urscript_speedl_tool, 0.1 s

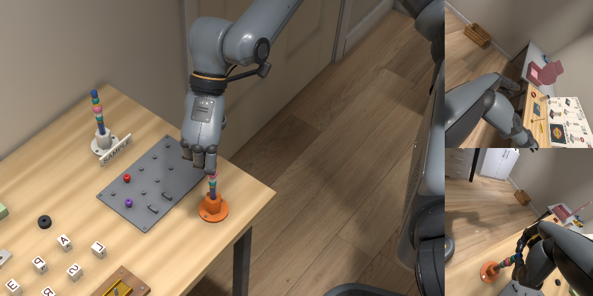R -22 945 741, 0 100 1, -24 0 -97, 1, tips 17 33 107, 25 56 109, 6 44 68, -13 40 60. L 48 756 215, -85 26 46, 34 -39 86, 96, tips 17 13 122, 29 -106 123, 6 -107 125, -18 -107 121. Base. Camera 1099, 0 77 63, 100 0 0

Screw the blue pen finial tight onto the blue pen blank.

speedl(in_tool([-0.006, -0.009, 0.000, 0.09, 0.05, 1.35]), a=5) # right
rq_move(255) # right
set_thumb([0.000, 0.000, 0.000]) # right
set_index([0.009, 0.003, -0.012]) # right
set_middle([0.000, 0.000, -0.019]) # right
set_ring([0.000, 0.010, -0.009]) # right
speedl(in_tool([0.000, 0.000, 0.000, 0.00, 0.00, 0.00]), a=5) # left
rq_move(0) # left
set_thumb([0.000, 0.000, 0.000]) # left
set_index([0.000, 0.000, 0.000]) # left
set_middle([0.000, 0.000, 0.000]) # left
set_ring([0.000, 0.000, 0.000]) # left
set_base([0.000, 0.000, 0.00])
